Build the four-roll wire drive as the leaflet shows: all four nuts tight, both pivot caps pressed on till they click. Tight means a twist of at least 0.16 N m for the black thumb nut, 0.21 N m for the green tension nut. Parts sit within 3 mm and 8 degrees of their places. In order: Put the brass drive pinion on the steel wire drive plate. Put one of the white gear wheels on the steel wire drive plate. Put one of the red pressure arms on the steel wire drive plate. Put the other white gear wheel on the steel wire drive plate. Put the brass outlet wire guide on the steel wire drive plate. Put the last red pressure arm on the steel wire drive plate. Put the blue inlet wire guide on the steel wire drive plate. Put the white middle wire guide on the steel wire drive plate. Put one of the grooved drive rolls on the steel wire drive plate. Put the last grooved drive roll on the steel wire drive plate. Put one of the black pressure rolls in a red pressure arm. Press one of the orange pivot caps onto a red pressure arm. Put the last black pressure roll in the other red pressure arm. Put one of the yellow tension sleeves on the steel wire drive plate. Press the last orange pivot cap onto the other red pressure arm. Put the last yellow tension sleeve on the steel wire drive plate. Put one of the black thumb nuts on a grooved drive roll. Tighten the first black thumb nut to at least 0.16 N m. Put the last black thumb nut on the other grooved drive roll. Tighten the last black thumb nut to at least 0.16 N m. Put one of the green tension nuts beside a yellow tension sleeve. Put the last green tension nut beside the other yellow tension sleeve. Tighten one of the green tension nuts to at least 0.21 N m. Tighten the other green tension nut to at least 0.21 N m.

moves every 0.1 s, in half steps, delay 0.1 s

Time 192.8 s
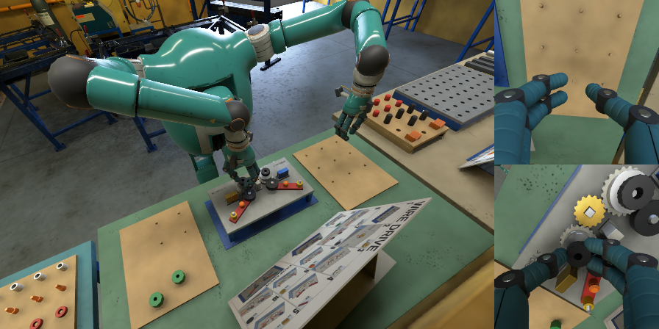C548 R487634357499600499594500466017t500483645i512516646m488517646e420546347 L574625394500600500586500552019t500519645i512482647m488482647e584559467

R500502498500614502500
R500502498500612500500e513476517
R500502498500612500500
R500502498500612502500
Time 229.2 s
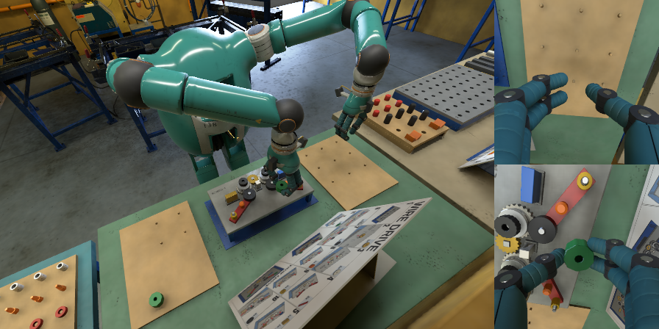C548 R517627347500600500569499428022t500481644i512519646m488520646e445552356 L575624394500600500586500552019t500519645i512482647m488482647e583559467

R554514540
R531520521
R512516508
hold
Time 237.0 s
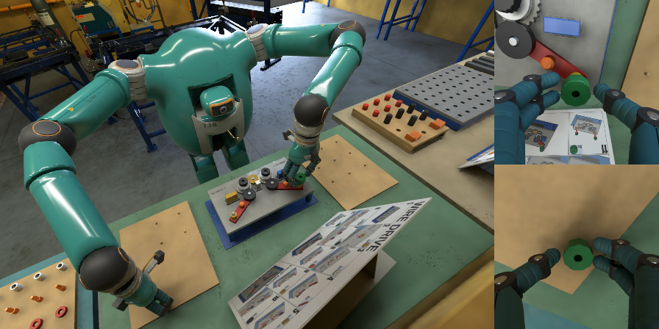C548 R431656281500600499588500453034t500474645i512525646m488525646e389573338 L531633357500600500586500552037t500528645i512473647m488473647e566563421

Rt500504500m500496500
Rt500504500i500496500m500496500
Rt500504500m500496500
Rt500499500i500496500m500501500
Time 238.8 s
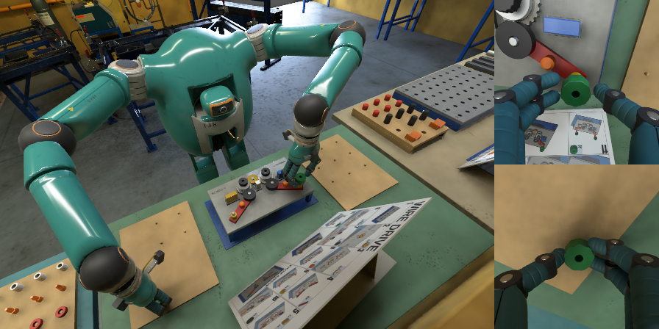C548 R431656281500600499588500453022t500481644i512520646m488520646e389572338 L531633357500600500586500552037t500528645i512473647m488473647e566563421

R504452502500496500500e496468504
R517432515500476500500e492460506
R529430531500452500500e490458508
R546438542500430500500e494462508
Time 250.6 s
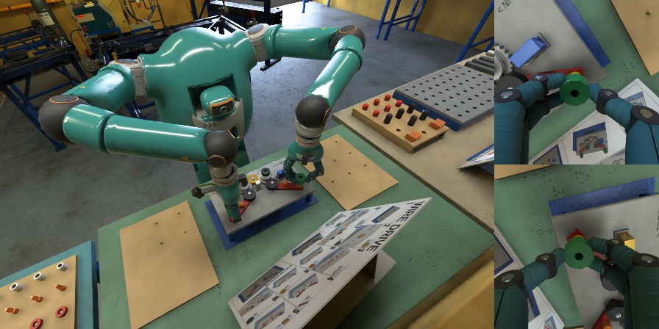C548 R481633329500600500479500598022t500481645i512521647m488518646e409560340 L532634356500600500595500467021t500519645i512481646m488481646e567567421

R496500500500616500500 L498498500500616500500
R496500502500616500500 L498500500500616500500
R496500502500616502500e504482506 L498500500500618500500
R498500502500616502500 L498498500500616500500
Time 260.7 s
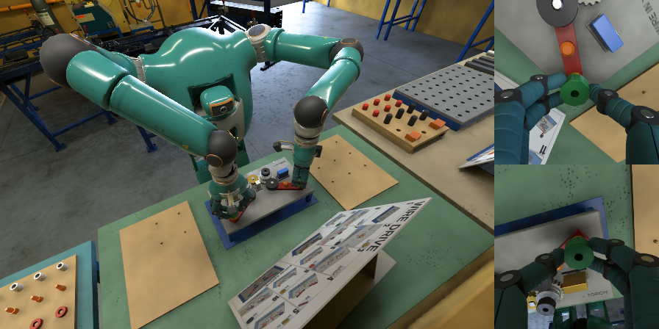C548 R481634330500600501404500473022t500481645i512521646m488518646e420538351 L531634357500600500528500596021t500519644i512481646m488481646e568575421

hold
Rt500514495i500488496m500490497 L500496500500500500500t500487495i500511496m500511496
R498496494t500499500i500499500m500499500 Lt500501500i500501500m500501500
Rt500499500i500501500m500501500 Lt500501500i500499500m500499500
R500498496500490500500t500498500i500503500m500503500 L500496500500492500500t500502500i500497500m500498500
R502500498500450500500t500498500i500504500m500504500 L498498500500452500500t500502500i500497500m500497500
R502502500500408500500 L498502500500408500500e498490498
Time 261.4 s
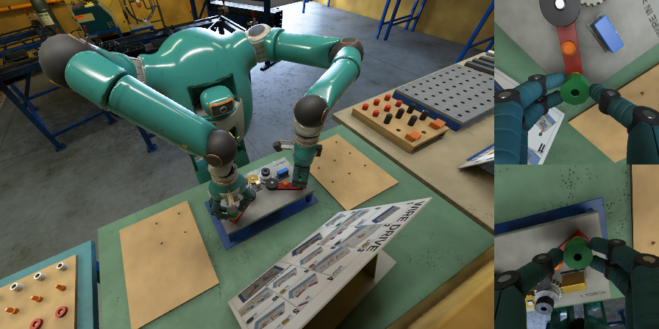C548 R481633330500600500404500471027t500477645i512522647m488521646e419538351 L531634357500600500526500597026t500522645i512479646m488479647e568574421

R500504502500388500500t500499499m500501499 L498504500500388500500
R498502502502384500500e485520487 L500500500500384500500
R498500502502382500500 L500498498500384500500t500501500i500499500m500499500
R500498500502382498500t500499501m500501501 L500498498500384500500t500502500i500498500m500498500
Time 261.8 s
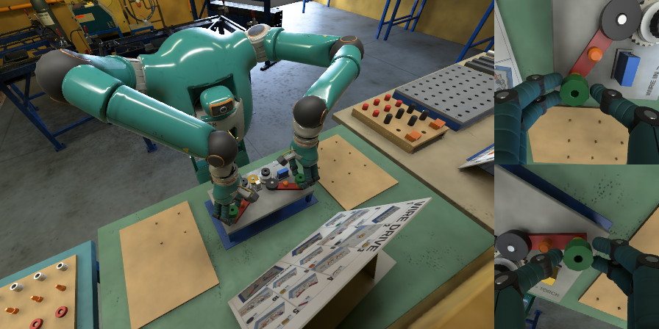C548 R481633330500600500460500408031t500476644i512525647m488523646e416543347 L531634357500600500443500582030t500524645i512477646m488477647e567573421

R498500500500384498500m500502501e486520489 L498500498500384500500
R498500498500384500500 L498500498500384500500t500502501
R500498500500382500500t500499500 L500500500500382500500
R500500500502384500500t500499500e492518490 L500502500500382500500
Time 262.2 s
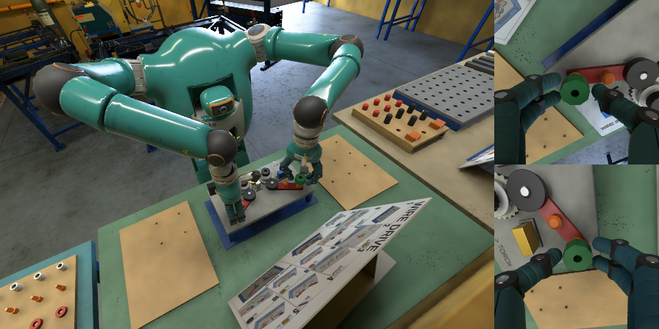C548 R481633330500600500545500411033t500475645i512525647m488525646e413548345 L531634356500600500401500510034t500526645i512475646m488475647e567572421

R498500500502384500500 L500498498500384498500
R498500498500384500500t500499500m500501500 L500498498500384498500e498488498
R500498498500384498500 L500498498500384500500
R500498500500382500500e494514494 L502500500500382500500
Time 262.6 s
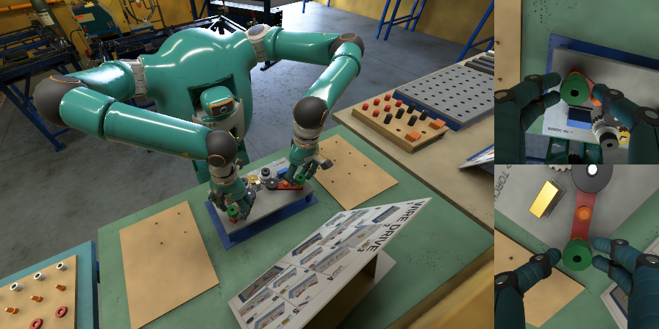C548 R480633330500600500597500477034t500474645i512525647m488525646e411552343 L531634356500600501428500430035t500526646i512475646m488475647e567571420

R500502500500384500500 L502500500500384500500
R502500498502384500500e496514496 L502500500500384500500
R502500498502384500500 L502500500500384500500
R502498500500382500500 L502498500500382498500
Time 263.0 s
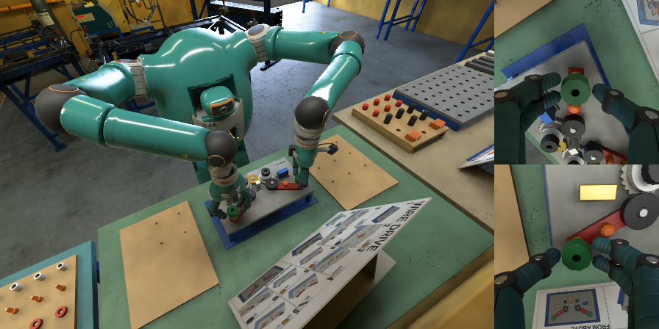C548 R480633329500600500581500559035t500473645i512525647m488525646e409556341 L531634356499600500507501400035t500526646i512475646m488475647e567570421

R500502500500382500500e496514496 L502500502500382498500
R502500498500384500500 L502500500500384500500
R502500500502384500500e498510496 L502500502500384500500
R502502500502384500500 L500500502500384500500e500484502
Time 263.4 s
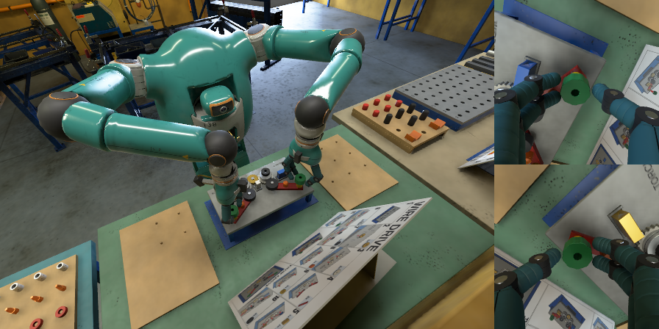C548 R481633329500600500507500600035t500473645i512525647m488525646e409559340 L532634356499600500581500441035t500526646i512475646m488475647e567568421

R502498500500384498500 L500500502500384500500
R502496500500384498500 L500496500500384498500
R500502502500384500500e498512498 L500502502500384500500
R500502502500390500500 L498500500498390500500
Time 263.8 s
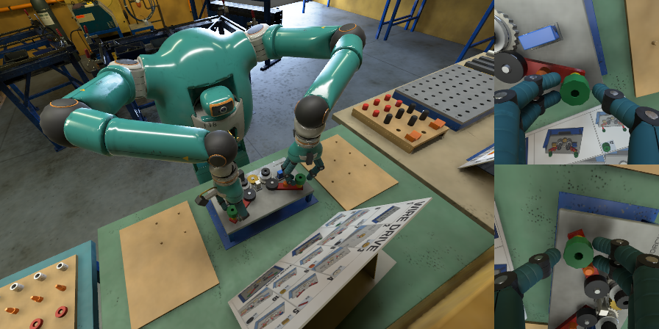C548 R481633330500600500428500570035t500473645i512525647m488525646e408562339 L532634357500600500597500524035t500526646i512475646m488475647e566565421

R502498502500432500500 L500498500500430500500
R500500500500476500500
R500500500500496500500 L500500500500496500500
hold
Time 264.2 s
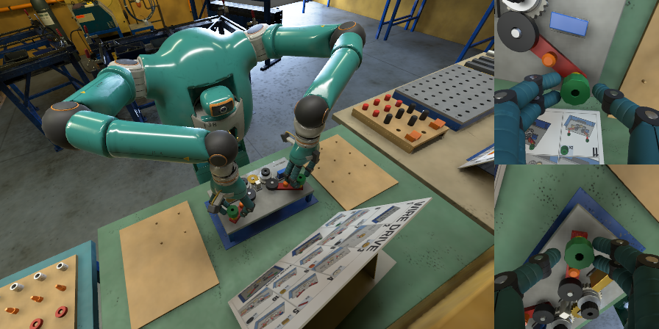C548 R481633330500600500406500535035t500473645i512525647m488525646e408564339 L532634357500600500579500561035t500526646i512475646m488475647e566564421

hold
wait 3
L500502500
hold
hold
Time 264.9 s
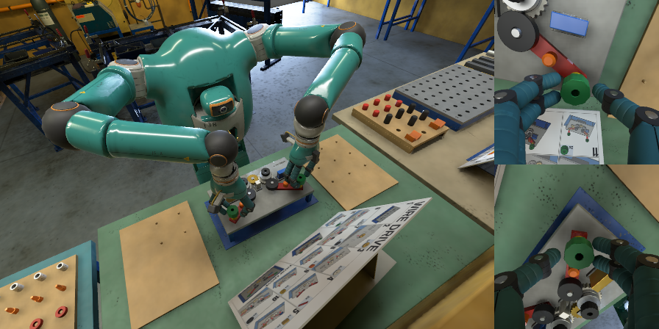C548 R481633330500600500406500535035t500473645i512525647m488525646e408564339 L532634357500600500579500561035t500526646i512475646m488475647e566564421

hold
Rt500505500i500495500m500495500 Lt500494500i500505500m500505500
hold
Rt500505500i500495500m500495500 Lt500494500i500505500m500505500
Rt500505500i500500499m500495500 Lt500499500i500505500m500505500
Rt500505500m500495500 Lt500494498i500503499m500504499
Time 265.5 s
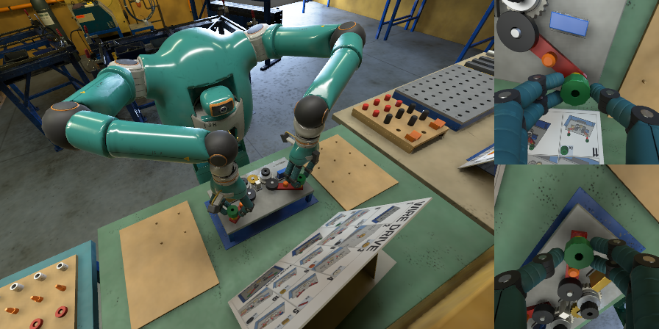C548 R481633330500600500406500535026t500478645i512522647m488521647e408564339 L532634357500600500579500561026t500522646i512479647m488479647e566564421

Rt500505499i500495499m500496499 Lt500483493i500511496m500512496
Rt500514494i500486496m500489496 Lt500473487i500518492m500519492
Rt500519491i500481495m500484494 Lt500471485i500521491m500521491
R500500498500526500500i500483494 L500498500500526500500t500472486i500521492
R498500496500572500500t500519491i500482494m500484494e500488502 L500498500500572500500
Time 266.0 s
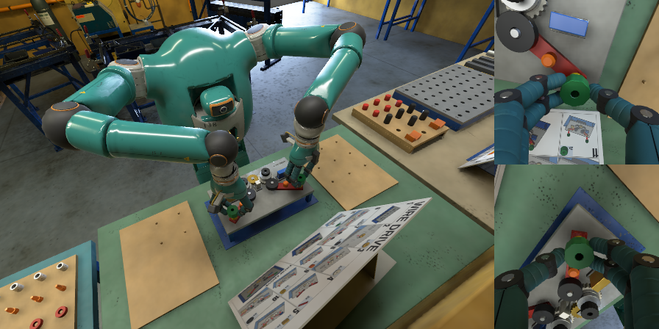C548 R481633330500600500406500535023t500481645i512521646m488519647e408564339 L532634357500600500579500561022t500520645i512481646m488481646e566564421

R498500496500604500500 L500498498500606500500m500521492
R496500498498614500500t500521491i500481494m500483494 L500498498500616500500
R496500498498616500500t500524489i500479493m500481493e502484504 L500498498500618500500
R496500498500616500500t500526487i500478491m500479491 L500498498500616500500
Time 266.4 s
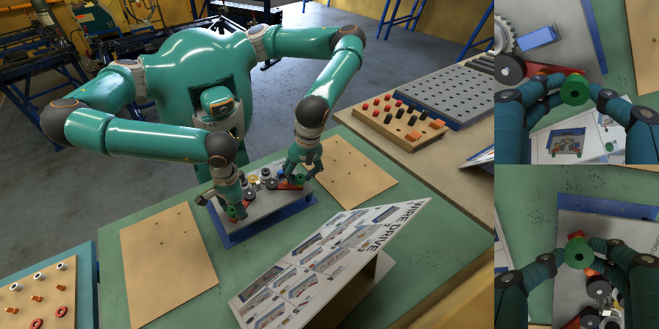C548 R481634329500600500448500585022t500481645i512521646m488519646e408562339 L532634357500600500600500498022t500520645i512481646m488481646e567566421

R496500500500618502500t500527486i500477491 L498498498500616500500
R496500500500618502500m500479491e504484504 L498498500500618500500
R496500502500618500500 L498498500500618500500
R496498502498616500500e502482506 L498498500500616500500
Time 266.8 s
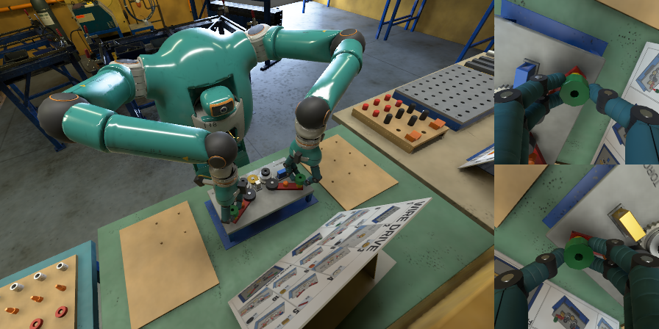C548 R481634329500600500532500595021t500481645i512520646m488518646e409559340 L532635356499600500563501423022t500519645i512481646m488481646e567569421

R498500502498616502500 L498498500500616498500
R498500504500616502500e506482506 L498498500500618500500
R498500504500618500500 L498500502500618500500
R500500504498618500500e506482506 L498498502500616500500e500500500
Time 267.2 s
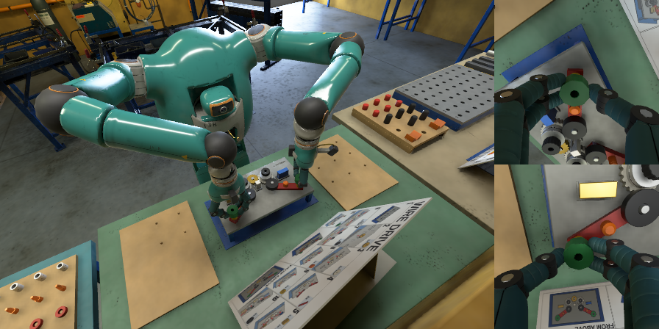C548 R480634329500600500593500537021t500481645i512520646m488518646e409555341 L531635356500600501482501402022t500519645i512480646m488481646e567571420

R500500504498616500500 L498498502500616500500
R502500502500616500500e510480510 L498498502500618500500
R502500502500616502500 L500498502500618502500
R502500502500616502500 L500498502500616502500
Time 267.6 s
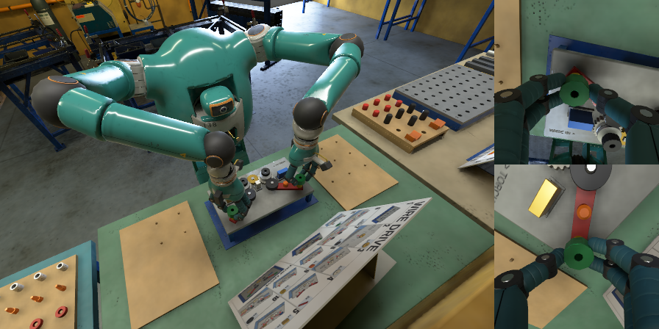C548 R480634330500600500588500453021t500481645i512520646m488518646e410552343 L531635356501600500413501450022t500519645i512480646m488481646e567571420

R504500502498618500500e510480510 L500500502500616500500
R504500500498618500500 L500498502500616500500
R504500498500616500500e514476511 L502498502500616500500
R504500498500616500500 L502500502500618502500
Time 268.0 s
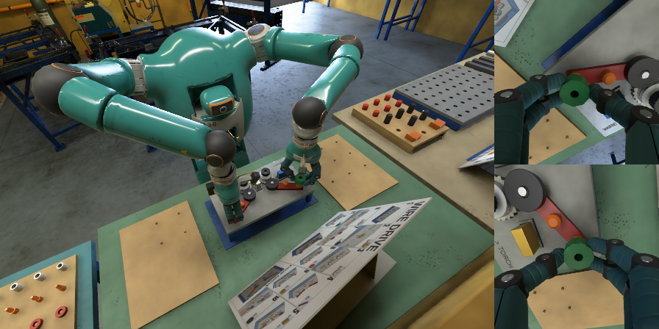C548 R480634330500600500521500402021t500481645i512520646m488518646e413548345 L531635357501600500406501534022t500519645i512480646m488481646e567573421

R504500498498618502500 L502498502500618500500
R502500496498616500500e517478513 L502498500500616500500
R502500496500616500500 L502498500502616500500
R502500496500616500500e519476517 L502498500502616500500
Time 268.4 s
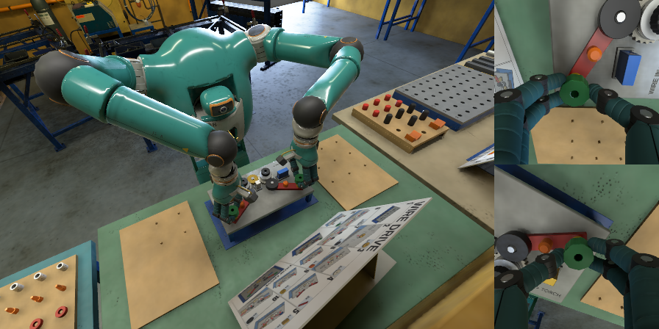C548 R481634330500600500439500421021t500481645i512520646m488518646e416543347 L531635357501600499466501594022t500519645i512481646m488481646e568574421

R500500494500592500500 L502500500500592500500t500473487i500521491m500522491
R500498496498546500500 L502498500500544500500
L500498500500512500500
hold
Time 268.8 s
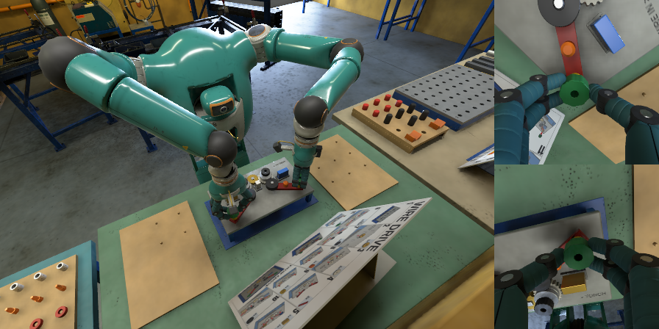C548 R481634330500600500404501472021t500481645i512520646m488518646e419539350 L531635357500600499527501596022t500519645i512480646m488481646e568575421

hold
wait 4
Rt500514495i500489497m500489497 L500496498t500486495i500511496m500511496
Rt500499500i500499500m500499500 L500494498t500499500i500501500m500501500
Rt500499500i500501500m500501500 Lt500501500i500499500m500499500
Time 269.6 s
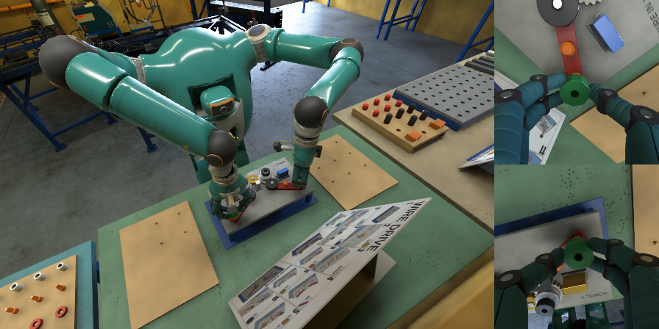C548 R481634330500600500404500472022t500480645i512520646m488519646e419539350 L531635357500600499528501596023t500520645i512480646m488480646e568575421

R500498496500490500500t500498500i500503500m500503500 L500496500500492500500t500502500i500497500m500497500
R500500498502450500500t500498500i500504500m500504500 L500500500500452500500t500503499i500496499m500496499
R500502502502408500500t500498500e485520485 L498502500502408500500i500497500m500497500e498492498
R500502502502388500500t500498499m500502499 L498504500502388500500
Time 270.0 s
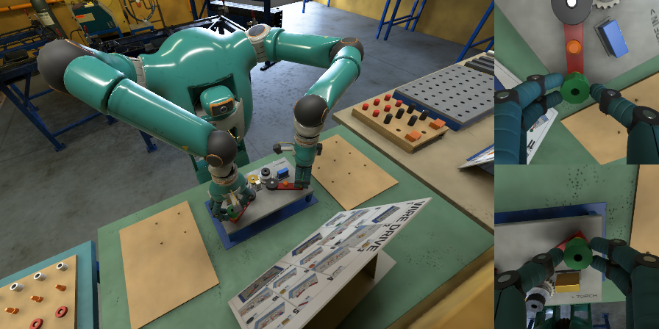C548 R481633330500600500409500458029t500477645i512523647m488522647e418540349 L532634357500600499513501599029t500523645i512477646m488478646e568574421

R500500502500384500500t500498500e485522487 L498500500500384500500t500502500m500498500
R500500500500384498500m500502500 L498500500498384500500i500499500
R500500502502382498500e486520489 L500498500500384500500m500499500
R498502500502384500500t500499500 L500502498500384500500
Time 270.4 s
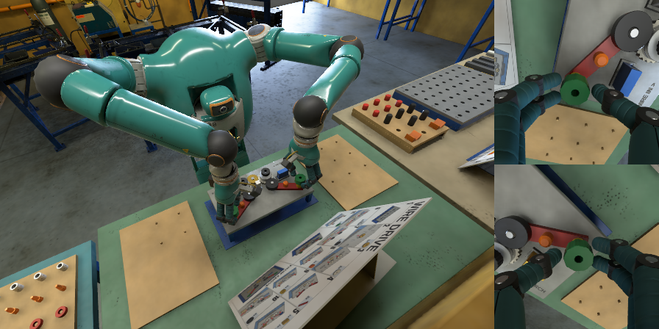C548 R481634330500600500472500404033t500475645i512525647m488524646e415545346 L531634357500600500434500575033t500525645i512476646m488475646e567573421

R498498500500384500500 L500500496500382500500
R498500500500384500500e490518490 L498500498500384500500
R498500500500382500500i500501500 L498500500500384500500
R500500498502384500500e492518492 L500500500500382500500e498488500
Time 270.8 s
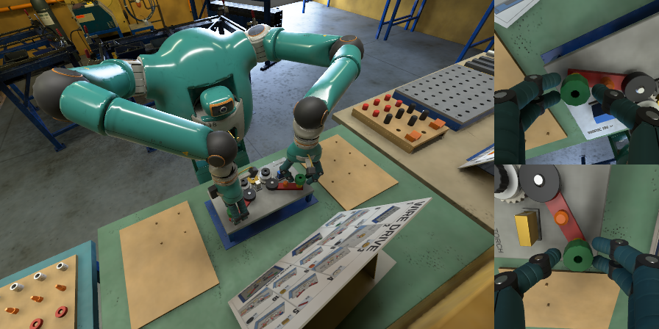C548 R481634330500600500555500417034t500474645i512525647m488525646e412550344 L531634356500600500400500499034t500526645i512475646m488475646e567572421

R500498498502384500500 L502498498500382500500
R500498498500384500500e494516494 L502498498500384498500
R500502498500384500500 L500500500500384500500
R502500498500382498500e494514494 L502500500500384500500
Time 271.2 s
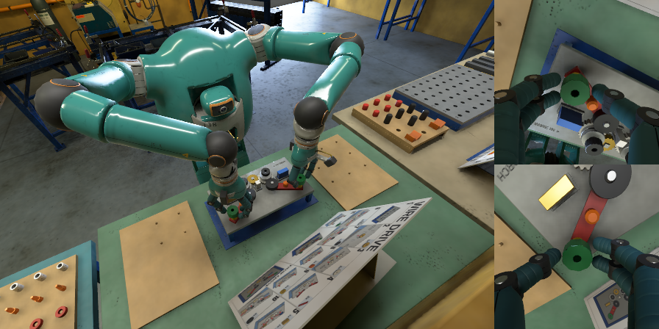C548 R480634330499600500600501499034t500474645i512526647m488525646e411554342 L531634356500600500445500416034t500526645i512475646m488475646e567570420

R500500500502382500500 L502500500500390500500
R502498500502384500500 L502500500500432500500
R502500500500384500500e496514496 L500498500500476500500
R502500498500384500500 L500500500500496500500
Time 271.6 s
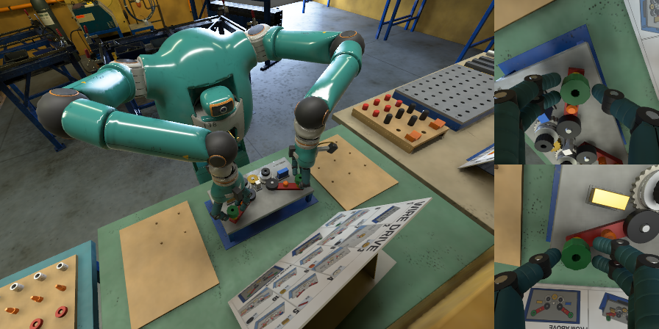C548 R481634330500600500573500568034t500474645i512526647m488525646e409558341 L531634356499600500504500400034t500526645i512475646m488475646e567570421

R502500500500384500500e498510498
R502502500502382500500
R502500500502382498500e496510496
R500500502500384500500 L500500500
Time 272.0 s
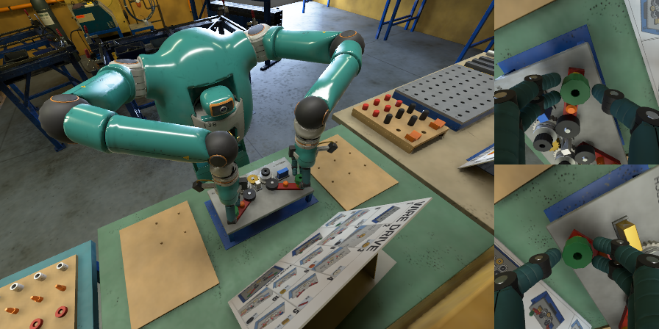C548 R481634329500600499495501600034t500474645i512526647m488525646e409560340 L531634356499600500506500400034t500526645i512475646m488475646e567569421

R500498502500384500500
R502498500500382498500e498510498
R500502500500390500500
R500500502500432500500
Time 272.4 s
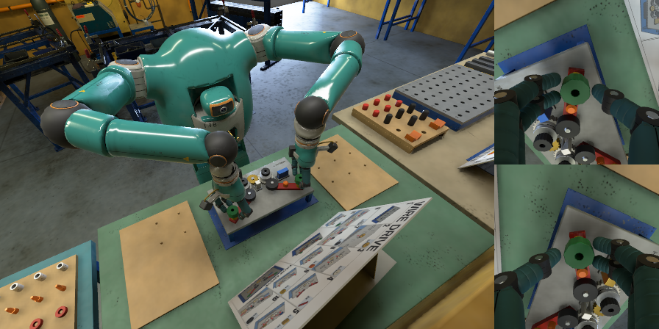C548 R481634330501600500414501552034t500474645i512526647m488525646e408563339 L531634356499600500506500400034t500526645i512475646m488475646e567570421

R500500502502476500500
R500500500500496500500
hold
hold
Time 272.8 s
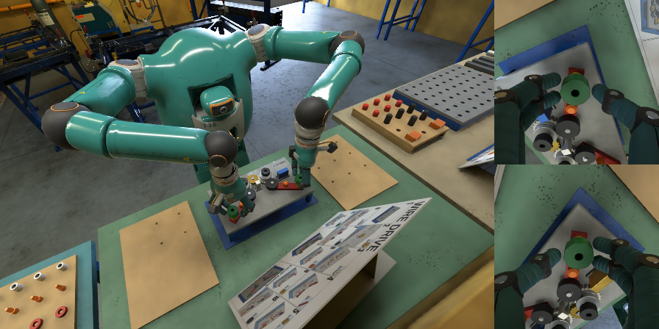C548 R481634330500600500406500533034t500474645i512526647m488525646e408564339 L531634356499600500506500400034t500526645i512475646m488475646e567570421

Rt500504500i500495500m500497500 Lt500497500i500503500m500504500
Rm500496500 Li500504500m500505500
Rt500504500i500495500m500496500 Lt500496500i500504500
Rt500504500i500499500m500496500 Lt500496500i500504500m500505500
Rt500504500m500496500 Li500504500m500505500
Rt500499500m500496500 Lt500497499i500503499m500503499
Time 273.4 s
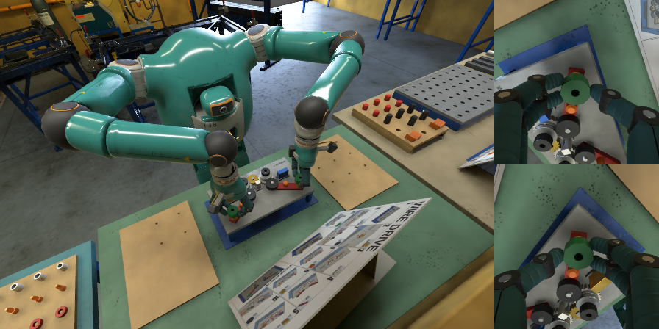C548 R481634330500600500406500534026t500479645i512522647m488521646e408564339 L531634356499600500506500400026t500522645i512479646m488479647e567570421

Rt500505498i500494498m500496499 Lt500486495i500511497m500511496
Rt500516494i500485495m500488496 Lt500476489i500518493m500519492
Rt500524489i500479493m500482493 Lt500473487i500520492m500521491
Rt500523489m500482493 Li500521492m500522492
R502498500500508500500t500524489i500480493m500481493 L500498500500506500500t500474488
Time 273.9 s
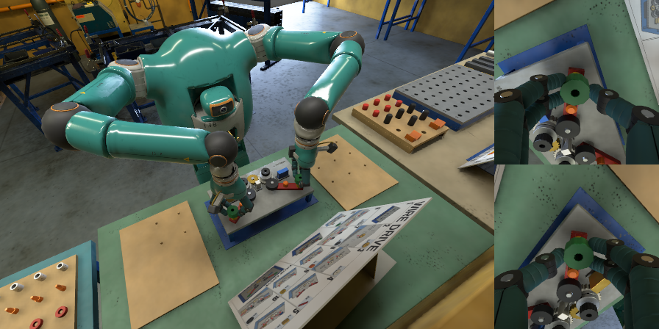C548 R481634330500600500406500534022t500481645i512520646m488519646e408564339 L531634356499600500505500400022t500520644i512481646m488481646e567570421

R500498498500548500500i500479492m500481492 L500498500500544500500m500521492
R498498496500592500500t500524489e500488504 L500500500500584500500
R498498496498614500500t500525488m500480492 L500500500500604500500
R496498498498618500500t500526487i500478491m500479491e502484504 L500500500500608500500
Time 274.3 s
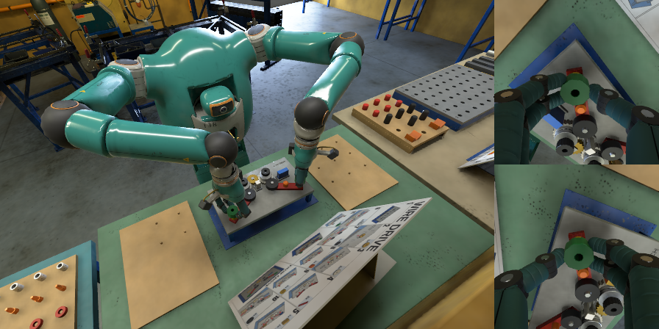C548 R481634330500600500430500572022t500481645i512520646m488519646e408563339 L531634356500600501465500406022t500520644i512481646m488481646e567570420

R496500498500618500500 L500500500500608500500
R496500498500618500500e502486502 L500500500500606500500
R496498500500618502500 L500500502500606500500
R496498500500620502500e504484504 L500500502500608500500
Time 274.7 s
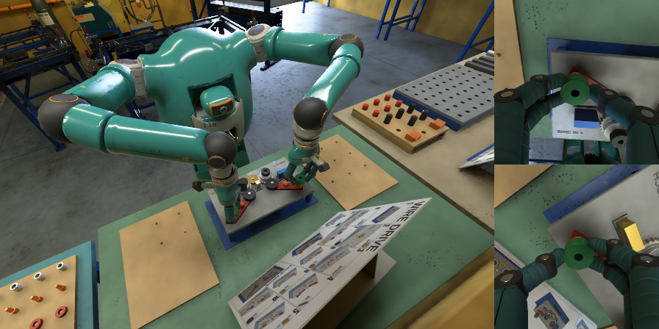C548 R481634329500600500511500599021t500481644i512520646m488518646e408560340 L531635356500600501408501460022t500520644i512481646m488481646e567572420

R496498502500618502500 L500500500500608502500
R498498502498618500500e504482506 L500500500500608502500
R498500504498618500500 L500500502500608500500
R498498504500618500500e504482506 L500500502500610500500
